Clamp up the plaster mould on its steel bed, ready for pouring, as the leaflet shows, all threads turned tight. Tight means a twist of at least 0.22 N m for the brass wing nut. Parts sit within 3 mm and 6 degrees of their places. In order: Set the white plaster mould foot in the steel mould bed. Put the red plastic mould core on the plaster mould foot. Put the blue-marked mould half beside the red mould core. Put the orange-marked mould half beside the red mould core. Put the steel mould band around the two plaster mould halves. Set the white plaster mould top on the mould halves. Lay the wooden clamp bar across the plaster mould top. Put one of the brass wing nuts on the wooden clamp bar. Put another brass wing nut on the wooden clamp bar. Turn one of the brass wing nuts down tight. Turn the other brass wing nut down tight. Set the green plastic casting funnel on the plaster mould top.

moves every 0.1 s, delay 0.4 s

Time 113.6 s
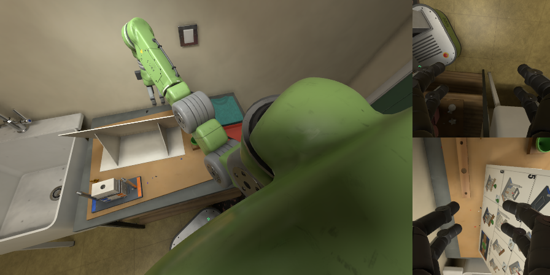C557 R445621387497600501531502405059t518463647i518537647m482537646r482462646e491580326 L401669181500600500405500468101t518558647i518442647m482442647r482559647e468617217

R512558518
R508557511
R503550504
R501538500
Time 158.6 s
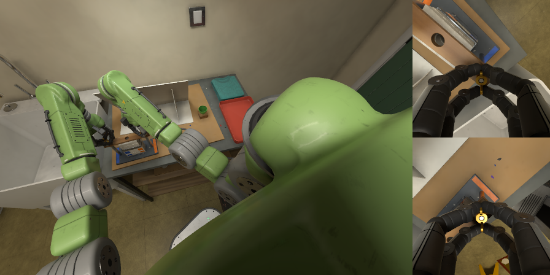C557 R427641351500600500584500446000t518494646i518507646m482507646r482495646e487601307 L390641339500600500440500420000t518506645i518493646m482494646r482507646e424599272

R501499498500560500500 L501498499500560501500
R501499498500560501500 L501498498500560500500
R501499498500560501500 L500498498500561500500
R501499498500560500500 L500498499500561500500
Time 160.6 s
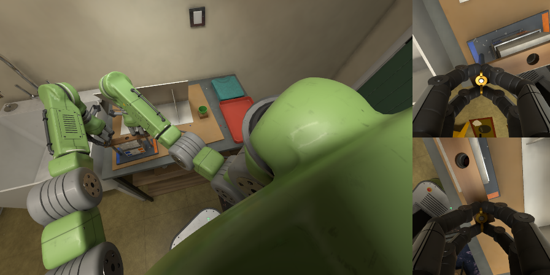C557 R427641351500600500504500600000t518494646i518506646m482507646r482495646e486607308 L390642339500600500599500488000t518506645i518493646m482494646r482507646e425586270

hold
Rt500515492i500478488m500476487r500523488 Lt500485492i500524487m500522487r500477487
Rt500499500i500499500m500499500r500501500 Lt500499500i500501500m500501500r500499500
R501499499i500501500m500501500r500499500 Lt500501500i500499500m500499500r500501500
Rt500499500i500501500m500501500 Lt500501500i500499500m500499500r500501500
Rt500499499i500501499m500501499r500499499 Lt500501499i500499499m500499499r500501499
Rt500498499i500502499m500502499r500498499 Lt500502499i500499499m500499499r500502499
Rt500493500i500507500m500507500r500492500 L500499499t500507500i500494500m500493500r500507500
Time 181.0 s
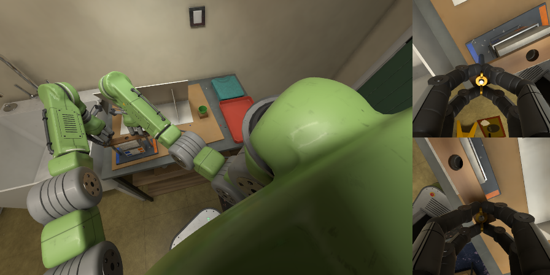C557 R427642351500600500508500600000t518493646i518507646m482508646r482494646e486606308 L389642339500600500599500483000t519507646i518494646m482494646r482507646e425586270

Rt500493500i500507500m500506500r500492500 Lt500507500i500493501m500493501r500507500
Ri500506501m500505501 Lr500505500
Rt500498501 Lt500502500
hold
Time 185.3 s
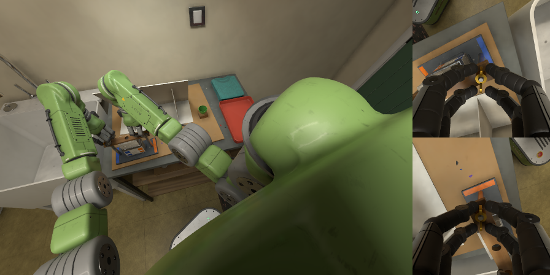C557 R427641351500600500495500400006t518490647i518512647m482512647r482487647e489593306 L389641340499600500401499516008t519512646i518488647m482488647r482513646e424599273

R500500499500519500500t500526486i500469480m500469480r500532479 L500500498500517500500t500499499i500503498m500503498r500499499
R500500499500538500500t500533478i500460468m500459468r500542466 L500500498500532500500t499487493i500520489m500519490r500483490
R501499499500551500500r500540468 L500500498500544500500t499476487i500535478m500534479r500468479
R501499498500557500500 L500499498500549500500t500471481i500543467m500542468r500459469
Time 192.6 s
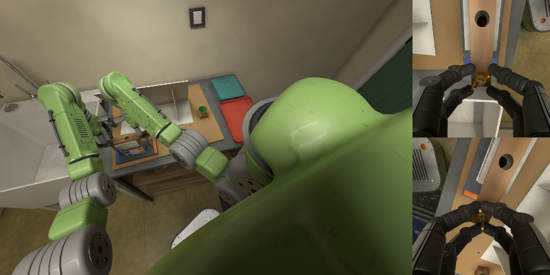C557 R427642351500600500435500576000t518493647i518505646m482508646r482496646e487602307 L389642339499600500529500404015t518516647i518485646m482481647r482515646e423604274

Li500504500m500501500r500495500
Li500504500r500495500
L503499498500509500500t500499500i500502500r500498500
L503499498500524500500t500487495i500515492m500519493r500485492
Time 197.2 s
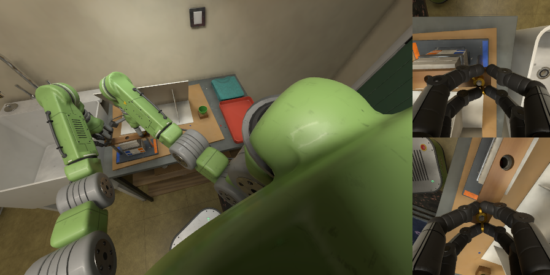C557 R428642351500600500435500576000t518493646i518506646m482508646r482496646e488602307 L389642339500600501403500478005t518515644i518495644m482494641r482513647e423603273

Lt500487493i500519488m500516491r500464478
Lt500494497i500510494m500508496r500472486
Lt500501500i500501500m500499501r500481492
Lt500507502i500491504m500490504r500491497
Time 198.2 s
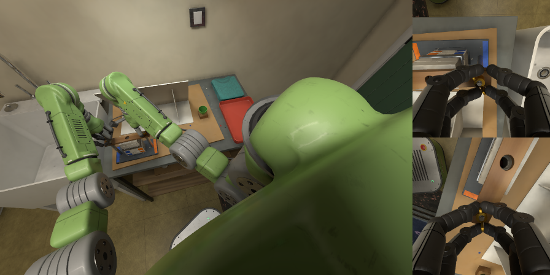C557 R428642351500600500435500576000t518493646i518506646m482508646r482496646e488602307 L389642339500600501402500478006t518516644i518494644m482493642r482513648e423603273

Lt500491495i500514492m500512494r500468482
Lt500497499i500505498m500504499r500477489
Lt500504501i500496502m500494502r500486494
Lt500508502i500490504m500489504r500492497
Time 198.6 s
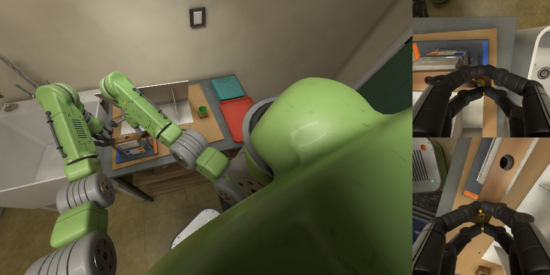C557 R428642351500600500435500576000t518493646i518506646m482508646r482495646e488602307 L389642339500600501402500478000t518510642i518500641m482496641r482512647e423603273

Lm500490504r500491497
Lt500498499i500502499m500498501r500483493
Lt500483492i500522487m500515493r500467481
Lt500472485i500536474m500528482r500454467
Lm500527482r500454466
Lt500484491i500522485m500520488r500460474
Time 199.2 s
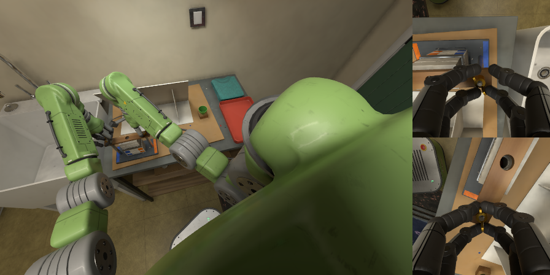C557 R428642351500600500435500576000t518493646i518506646m482508646r482496646e488602307 L389642339500600501402500478009t518517644i518492644m482493641r482513648e423603274

Lt500491495i500514492m500512494r500468482
Lt500497499i500505498m500503499r500477489
Lt500504502i500496503m500494503r500486495
Lt500508503i500491505m500489505r500492498
Lr500491497
Lt500498499i500502499m500498502r500483493
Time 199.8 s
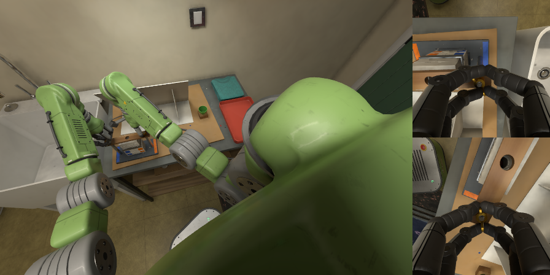C557 R428642351500600500435500576000t518493646i518506646m482508646r482495646e488602307 L389642339500600500402500478000t518510642i518499641m482496640r482512647e423603273

Lt500482492i500522486m500514493r500467481
Lt500472485i500536473m500527482r500454467
Lm500527482r500454466
Lt500484491i500522485m500519489r500461475
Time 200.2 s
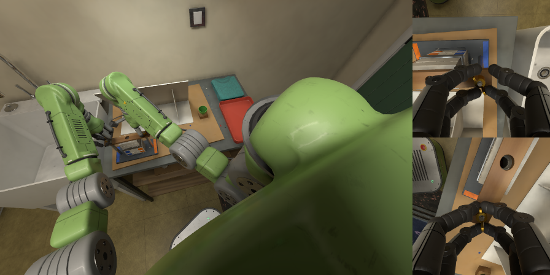C557 R428642351500600500435500576000t518493646i518506646m482508646r482495646e488602307 L389642339500600501402500478008t518517645i518493645m482493642r482513648e423603274

Lt500491495i500513492m500511495r500469483
Lt500498499i500504498m500502500r500478490
Lt500505501i500495502m500493503r500487495
Rt501533477i499462472m499459469r499537472 Lt500508502i500491504m500489504r500492497
Lt500506502m500490504
Lt500495498i500506497m500501500r500480491
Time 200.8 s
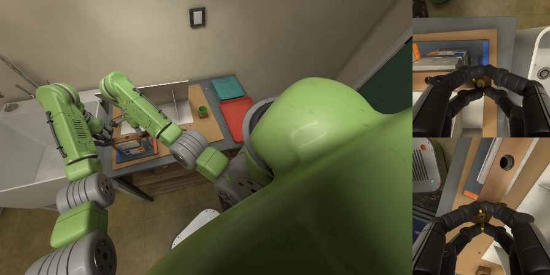C557 R428642351500600500435500576000t518493646i518506646m482508646r482495646e488602307 L389642339500600500402500478000t518510642i518499641m482496641r482511647e423603273

Lt500480491i500525484m500517491r500464479
Lt500472485i500536473m500529482r500453466
Lt500479488i500528479m500525484r500455468
Lt500486492i500520487m500517490r500463476
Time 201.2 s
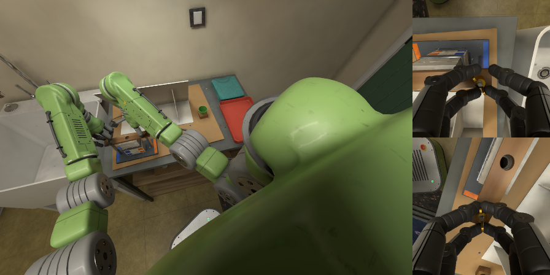C557 R428642351500600500435500576000t518493646i518506646m482508646r482495646e487602307 L389642339500600501402500478009t518517644i518492644m482493641r482513648e423603274

Lt500493496i500511494m500509496r500471484
Lt500500499i500502500m500501501r500480491
Lt500507502i500493504m500491504r500490496
Lt500507503i500491505m500489505r500492498
Lt500503501i500495502m500493503r500488495
Lt500487494i500516490m500510495r500470484
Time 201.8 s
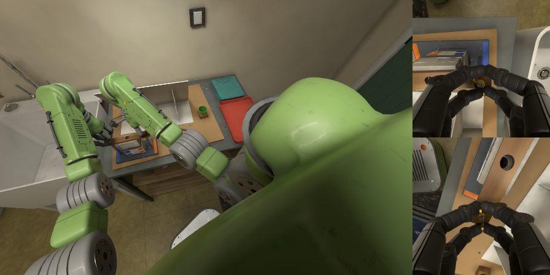C557 R428642352500600500435500576000t518493646i518506646m482508646r482495646e488602307 L389642339500600500402500478000t518510642i518499641m482496640r482511647e423603273

Lt500475486i500533476m500524485r500456470
Lt500475486i500532475m500527482r500454466
Lt500483491i500523484m500520488r500460473
Lt500490495i500515491m500513494r500468481
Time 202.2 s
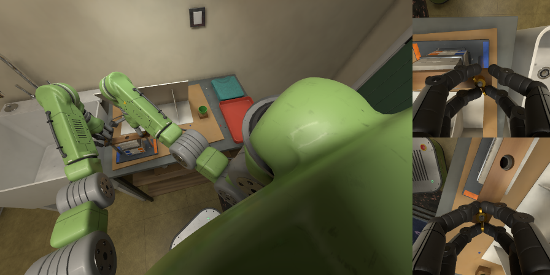C557 R427642352500600500435500576000t518493646i518506646m482508646r482495646e487602307 L389642339500600501402500478007t518516644i518493644m482494641r482513648e423603274

Lt500497499i500506497m500504499r500476489
Lt500504502i500497502m500495503r500486494
Lt500508503i500491505m500489505r500492498
Li500492504r500492497
Lt500495498i500507497m500502500r500479490
Lt500479490i500526483m500518490r500463477
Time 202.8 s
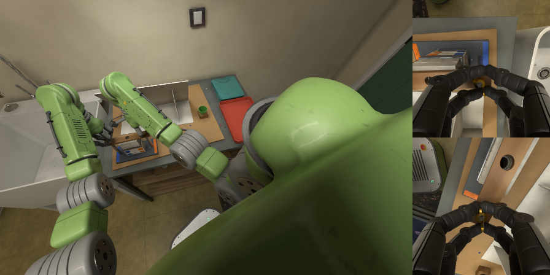C557 R428642352500600500435500576000t518493646i518506646m482508646r482495646e488602307 L389642339500600500402500478000t518510642i518499641m482496641r482511647e423603273

Lt500472484i500536472m500528481r500453465
Lt500479488i500527479m500524484r500456468
Lt500486492i500519487m500517491r500463477
Lt500493496i500510494m500508496r500472485
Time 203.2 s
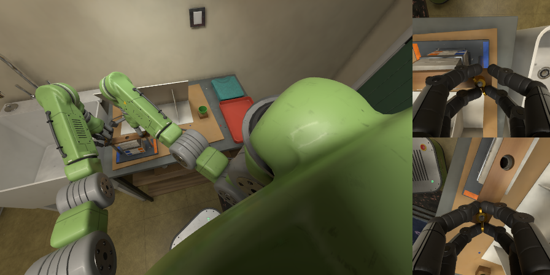C557 R427642352500600500435500576000t518493646i518506646m482508646r482495646e487602307 L389642339500600501402500478000t518513643i518497643m482494641r482513648e423603274

Lt500500499i500501500m500500501r500481492
Lt500507503i500492504m500490505r500491497
Lt500507503i500491504m500489505r500492497
Lt500503501i500496502m500493503r500488495
Lt500487494i500517490m500510495r500470484
Lt500475486i500533476m500524485r500457470
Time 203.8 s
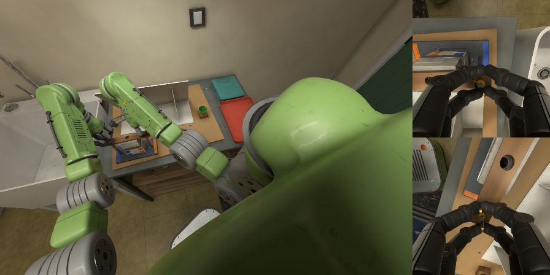C557 R428642352500600500435500576000t518493646i518506646m482508646r482495646e488602307 L389642339500600500402500478000t518511642i518499641m482495641r482512647e423603273

Lt500475486i500532475m500527482r500454466
Lt500483491i500523484m500520488r500460473
Lt500490495i500515492m500513494r500468482
Lt500496498i500506497m500504499r500476488
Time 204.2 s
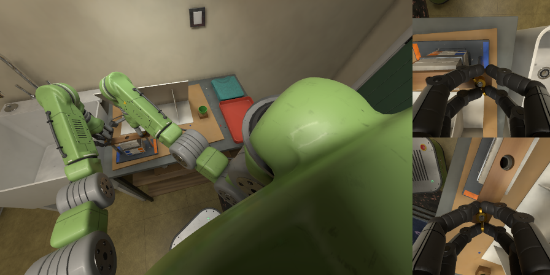C557 R428642352500600500435500576000t518493646i518506646m482508646r482495646e487602307 L389642339500600500402500478000t518510642i518499641m482496641r482512647e423603273

Lt500503501i500497502m500495503r500486494
Lt500508503i500491505m500489505r500492498
Li500491504r500492497
Lt500497499i500503498m500499501r500482492
Lt500482491i500524485m500515492r500466480
L504501501t500484494i500521489m500511495r500470484
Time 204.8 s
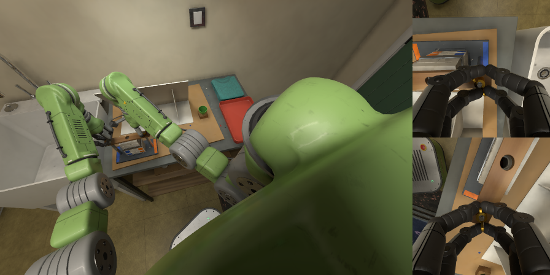C557 R428642352500600500435500576000t518493646i518506646m482508646r482495646e488602307 L389642339500600500402500478000t518512643i518498642m482495641r482512647e423603273

L502500500500500500500t500495499i500508497m500504499r500476489
L500500499500499500500t500502501i500497502m500494503r500487495
L499500498t500508503i500482505m500490506r500504499
L499500498i500483505m500489507r500505499
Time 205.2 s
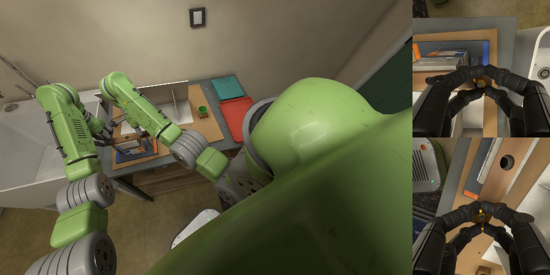C557 R428642352500600500435500576000t518493646i518506646m482508646r482495646e487602307 L389642339500600500402500478000t518510642i518499641m482496640r482512647e423603273

L499501498499500500500m500488507r500506499
L499501498t500501501i500496501m500487507r500503500
L499501498t500499500m500487506
Rt501533476i499462472m499459469r499536473 L500499498t500498501i500501500m500486506r500499501
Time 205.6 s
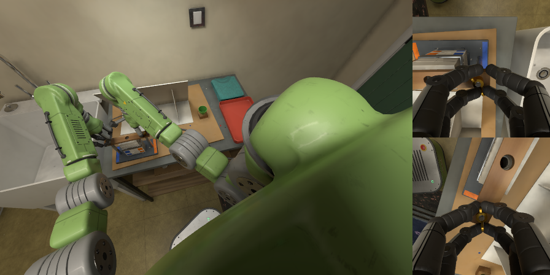C557 R427642351500600500435500576000t518493646i518506646m482508646r482495646e487602307 L388642339500600501403500477008t518515645i518491645m482493642r482512646e422603273

L500496498m500486505
L501493498i500501500
L501490498500500499500t500499500i500501500m500490503
L501488499i500501500m500504498
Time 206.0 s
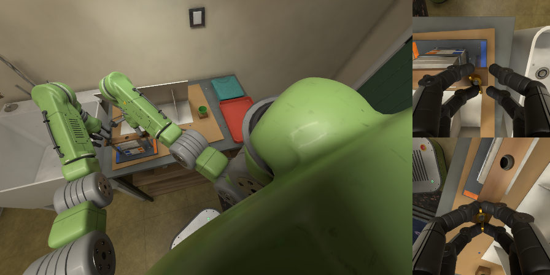C557 R427642351500600500435500576000t518493646i518506646m482508646r482495646e487602307 L387641339500600501403500477018t518517646i518483647m482489646r482515646e422602273

L502489498i500501500m500508497
L503492499t500499500i500502500m500508497
L502496498i500501500m500505498
hold
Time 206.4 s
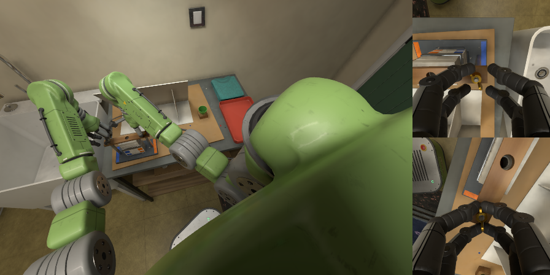C557 R427642351500600500435500576000t519493646i518506646m482508646r482495646e487602307 L387638338500600500403500477016t518516647i518484647m482476650r482515647e421601273

hold
hold
Rt500520489i499477487m499474486r499522487 L497496489
Rt500502499i500497499m500497499r500502499 L492493478
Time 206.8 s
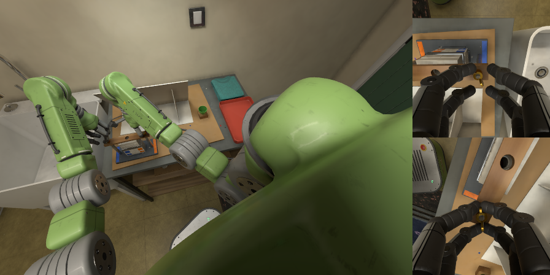C557 R427642351500600500435500576000t519493646i518506646m482508646r482495646e487602307 L388635338501600500403501477014t518515647i518485647m482485647r482514647e422599274

Rt500499500i500501500m500501500r500499500 L487490465
R500498499t500499500i500502500m500501500 L484489456499500501500
Rt500500499m500502499r500500499 L481488450
R501498499t500499499i500503500m500502500r500499499 L480488448
R501493499t500494499i500508500m500508500r500491499 L480489451
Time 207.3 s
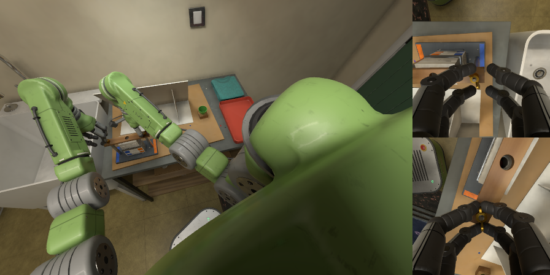C557 R427642351499600500435500576000t518492647i518506646m482508647r482494646e487602307 L386634334500600500403501477013t518515647i518485647m482485646r482514647e421600271

R502487500t500486499i500513500m500512500r500483499 L483491456
R507483502t500483500i500517500m500516500r500481500 L487493465
R514482506500499500500t500483500i500519500m500518500r500481501 L491495475
R528489513500497500500t500487500i500516500m500515500r500486501 L495497487
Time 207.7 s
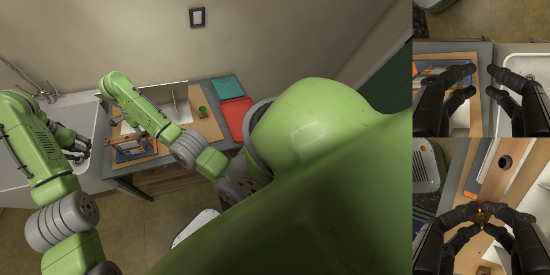C557 R427642351499600500436500577003t518489647i518508646m482511646r482492646e487602307 L378630315499600500403499477013t518515647i518485647m482485646r482514647e421596257

R540497521500496500500 L499498495
R551506527500495500500e527501503
R556510530501494501500r500498500
R558513531501494501500
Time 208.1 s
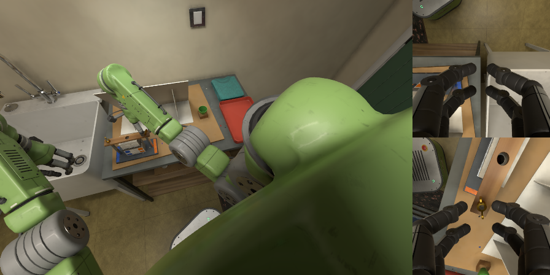C557 R430635353499600500436499576038t518472646i518525646m482527647r482473646e489597308 L373627301500600500403500477013t518515647i518485647m482485646r482514647e422592247

R557513532501494501500 L501500499
R556512534501494501500
R556513535501494500500
R554513538501494500500
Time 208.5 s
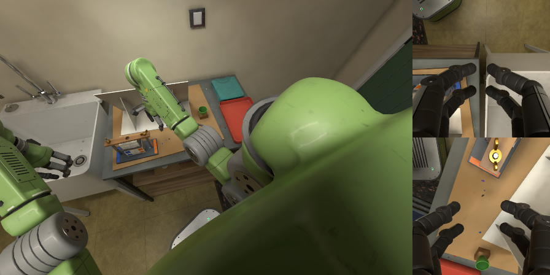C557 R449638363498600500430498572055t518464646i518535646m482536647r482465647e499599308 L372628299500600500403500477013t518515647i518485647m482485646r482514647e421593247

R550513541501494500500
R542511547501494499500
R534510551500494498500
R523510547500494497500
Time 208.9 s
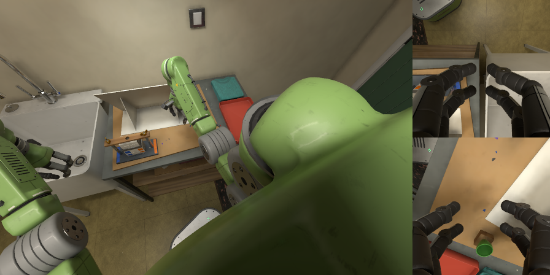C557 R472643378496600501424496565055t518464646i518535646m482536647r482464647e509603312 L372628300500600500403500477013t518515647i518485647m482485646r482514647e421593247

R514513538500496497500
R506517523501498498500
R501519510
R499513501
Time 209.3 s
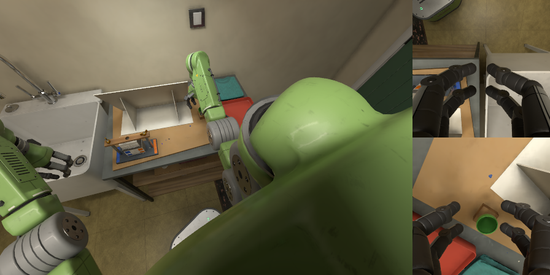C557 R490649397496600500419497558055t518464646i518535646m482536647r482464647e513602324 L372628300500600500403499477013t518515647i518485647m482485646r482514647e421593247

hold
hold
hold
hold
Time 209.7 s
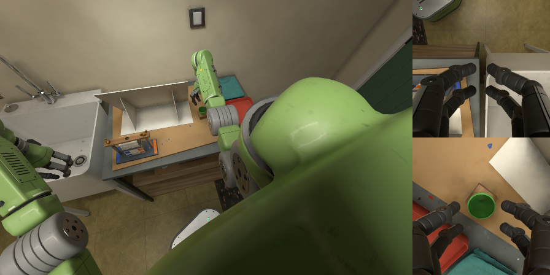C557 R494656408499600499416500555055t518464646i518535646m482536647r482464647e514601334 L372628299500600499403499477013t518515647i518485647m482485646r482514647e421593246

hold
R499499498 L500500499
hold
R499500498
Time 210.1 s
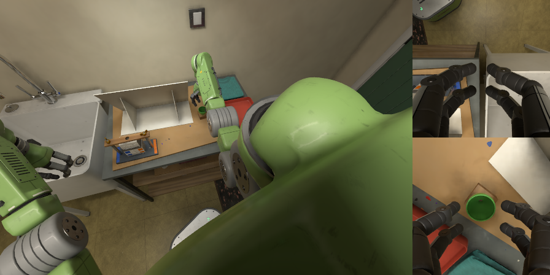C557 R494657409499600500416499555055t518464646i518535646m482536647r482464647e513602334 L372628300500600500403499477013t518515647i518485647m482485646r482514647e421593247

R500500498
hold
hold
R501507498500499499500e499508501
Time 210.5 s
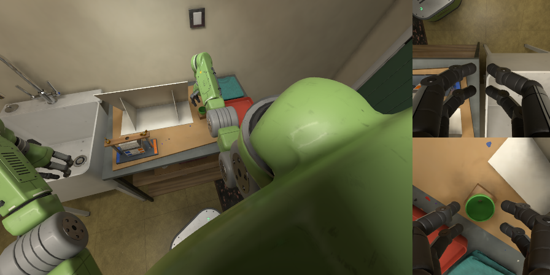C557 R494657408499600500416499555055t518464646i518535646m482536647r482464647e513602334 L372628300500600499403500477013t518515647i518485647m482485646r482514647e421593247

R502515497e499512500
R501519497e499511500
R501515499
R500510499
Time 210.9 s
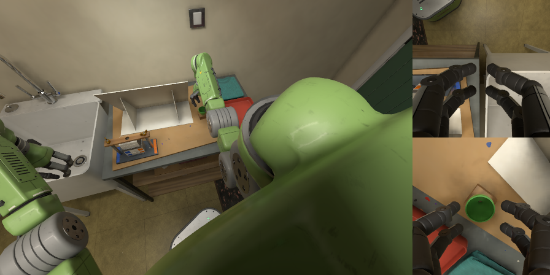C557 R494658408499600500416499555055t518464646i518535646m482536646r482464647e513602333 L372628300500600499403499477013t518515647i518485647m482485646r482514647e421593247

hold
R500499499
hold
Rt500502500i500498500m500497500r500503500
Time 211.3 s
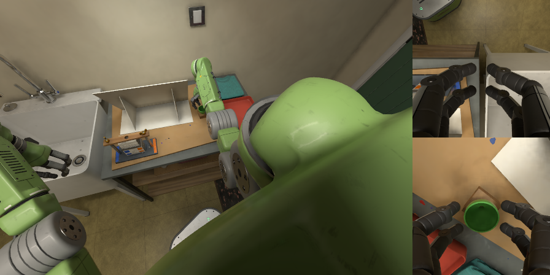C557 R494663408500600500416500554055t518464646i518535646m482536647r482464647e513604333 L372626300500600500403499477013t518515647i518485647m482485646r482514647e421591247

Rt500508500i500492500m500492500r500508500
Rt500512500i500489500m500488500r500512500
Rt500511500i500489500m500489500r500511500
Rt500503499i500495499m500494499r500506499
Rt500506498i500490497m500489497r500510497
Rt500510497i500484495m500483495r500516495
